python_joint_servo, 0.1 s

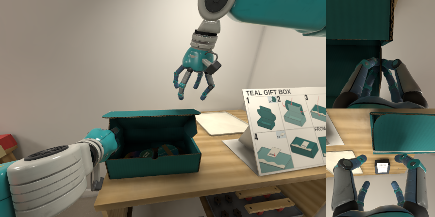R joints 77 43 -59 101 70 -90 25, 515 -130 270, 33 6 -94, 65 71 28, 82, tips 0 -48 123, 48 0 123, 0 48 123, -48 0 123. L joints 34 32 -67 115 -27 -81 39, 488 129 129, 94 0 -34, -25 69 -68, 2, tips 0 7 123, 7 0 123, 0 -8 122, -7 0 123. Torso joints 558. Base. Camera 169 -9 342, 93 -9 -35, -10 -100 0
right.servo_j([1.337, 0.756, -1.032, 1.768, 1.229, -1.576, 0.429])
right.gripper.move(0.082)
right.move_thumb(0.000, -0.048, 0.123)
right.move_index(0.048, 0.000, 0.123)
right.move_middle(0.000, 0.048, 0.123)
right.move_ring(-0.048, 0.000, 0.123)
left.servo_j([0.585, 0.560, -1.166, 2.001, -0.463, -1.414, 0.673])
left.gripper.move(0.002)
left.move_thumb(0.000, 0.007, 0.123)
left.move_index(0.007, 0.000, 0.123)
left.move_middle(0.000, -0.008, 0.122)
left.move_ring(-0.007, 0.000, 0.123)
torso.move(0.558)
base.move(0.000, 0.000, 0.000)

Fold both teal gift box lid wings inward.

right.servo_j([1.455, 0.528, -1.037, 1.481, 1.395, -1.713, 0.410])
right.gripper.move(0.083)
left.servo_j([0.584, 0.559, -1.165, 1.999, -0.465, -1.415, 0.677])
left.gripper.move(0.000)
left.move_thumb(-0.001, -0.010, 0.111)
left.move_index(-0.014, 0.003, 0.109)
left.move_middle(-0.003, 0.015, 0.105)
left.move_ring(0.017, 0.003, 0.105)
